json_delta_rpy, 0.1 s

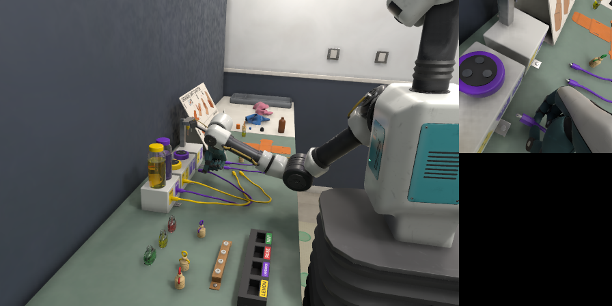R 550 -420 30, 23 33 -91, -2 -94 -35, 0, tips 18 36 106, 19 53 108, 7 45 63, -10 43 56, -22 42 51. Base. Camera 295 685 573, 14 -92 -37, -98 -17 5

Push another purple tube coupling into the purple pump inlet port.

{"arm": {"position": {"x": 4.8, "y": 0.0, "z": -0.7}}}
